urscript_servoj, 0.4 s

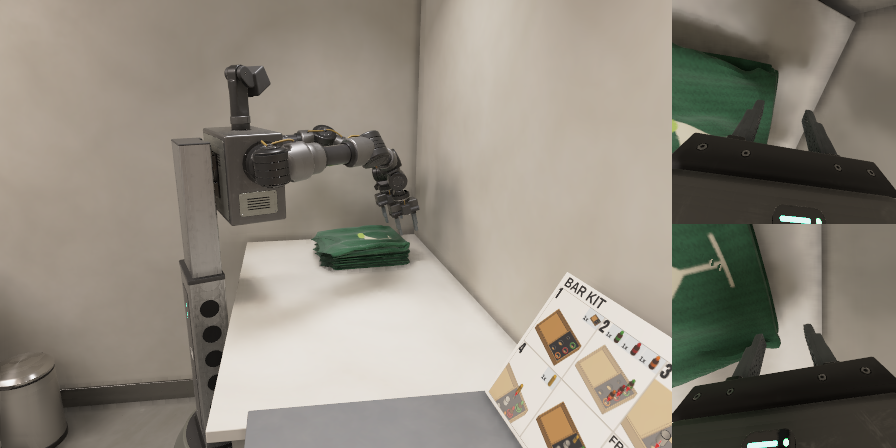R joints 95 -11 -125 48 -62 14 -101, 679 -36 933, 23 -6 -97, 94 -25 24, 54. L joints 93 5 -123 46 -55 17 35, 730 156 930, 23 -6 -97, 94 -25 24, 54. Torso joints 778. Base. Camera -323 -1536 1470, 40 87 -27, 91 -42 -2
servoj([1.6572, -0.1861, -2.1808, 0.8297, -1.0868, 0.2410, -1.7709]) # right
rq_move(130) # right
servoj([1.6295, 0.0833, -2.1436, 0.8031, -0.9583, 0.2974, 0.6048]) # left
rq_move(130) # left
set_torso([0.778])
set_base([0.000, 0.000, 0.0000])

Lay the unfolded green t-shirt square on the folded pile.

servoj([1.6696, -0.1822, -2.1730, 0.8447, -1.0957, 0.2416, -1.7656]) # right
servoj([1.6390, 0.0866, -2.1396, 0.8106, -0.9669, 0.2993, 0.6049]) # left
set_base([0.000, 0.000, -0.0004])
